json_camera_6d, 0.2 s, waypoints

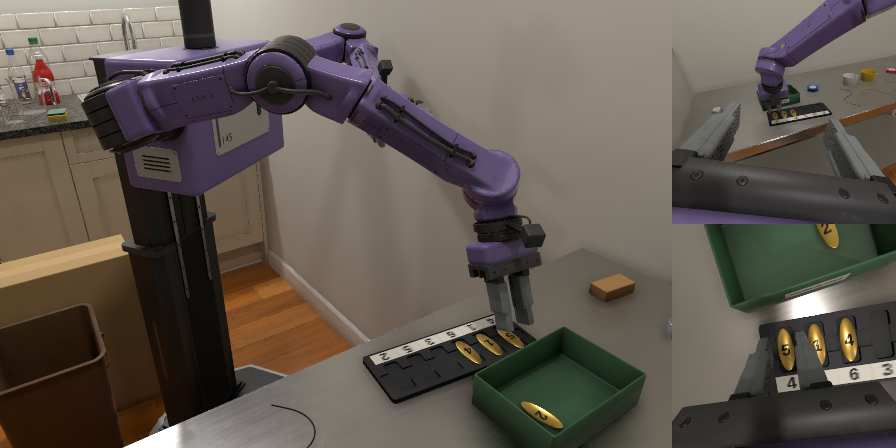R 266 142 751, 19 98 6, -91 20 -36, 27. L 135 -182 977, 21 53 -82, -95 32 -4, 94. Camera 501, -3 -90 -43
{"right": {"position": [0.266, 0.142, 0.751], "rotation": [0.364, -0.017, -0.931, -0.912, 0.198, -0.360], "gripper": 0.027}, "left": {"position": [0.135, -0.182, 0.977], "rotation": [-0.245, -0.786, -0.567, -0.946, 0.322, -0.039], "gripper": 0.094}}

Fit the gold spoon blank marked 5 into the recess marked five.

{"right": {"position": [0.268, 0.158, 0.756], "rotation": [0.365, -0.017, -0.931, -0.911, 0.198, -0.361], "gripper": 0.027}, "left": {"position": [0.135, -0.182, 0.977], "rotation": [-0.245, -0.786, -0.567, -0.946, 0.322, -0.039], "gripper": 0.094}}
